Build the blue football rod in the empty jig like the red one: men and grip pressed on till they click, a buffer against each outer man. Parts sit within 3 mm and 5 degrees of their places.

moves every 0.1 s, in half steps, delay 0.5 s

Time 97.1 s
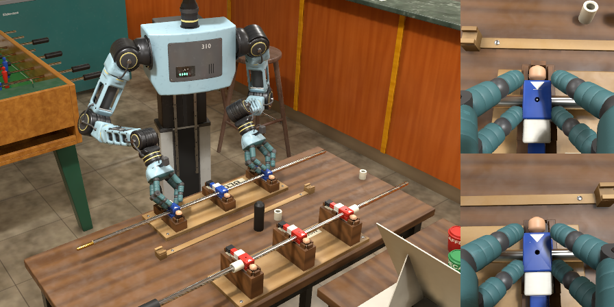C528 R463744630542571443419500441022t519481631i519519631m481519631r481481631e389718716 L539744686542571444420500440022t519519631i519481631m481480631r481520631e540723787

Lm500513496
hold
Rt500493500i500507500m500484493r500515494 Lt500508500i500492500m500505497r500496497
Rt500491500i500509500m500488494r500512495 Lt500509500i500491500m500502498r500499497
Rm500490494r500510495 Lm500500498r500500498
Rm500491495r500509496 Lm500499499r500501499
Rm500492496r500507496 Lm500498499r500502499
Rm500494498r500506497 Lm500497500r500503500
Rm500495499r500504498 Lm500495501r500504501
Rm500497499r500503499 Lm500495502r500505502
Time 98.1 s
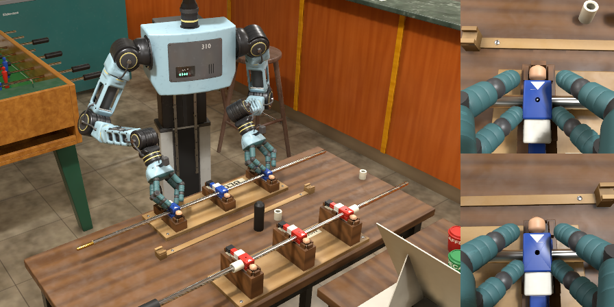C528 R463743630542571443419501441028t519478631i519522632m481519631r481481631e389718716 L540744686542571444420500440029t519523631i519478631m481480631r481520631e540723787

Rm500498500r500502499 Lm500496501
Rm500499500r500501500 Lm500497501
Rm500501501r500499500
Rm500502501r500498501
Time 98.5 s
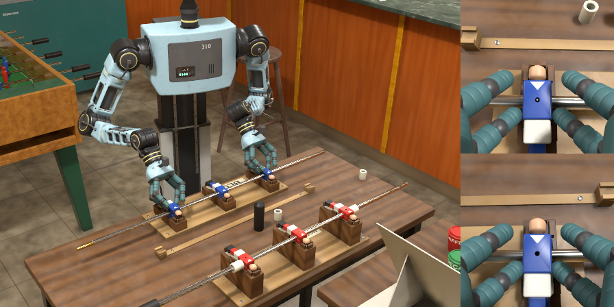C528 R463744630542571443419501441039t519472631i519528631m481520629r481480629e389718716 L539744686542571444420500440040t519528631i519472631m481478629r481523629e540723787

R500498502m500503501r500497501
Rm500505501r500496501
Rm500505501r500495501
R500496502m500504501 L500496502
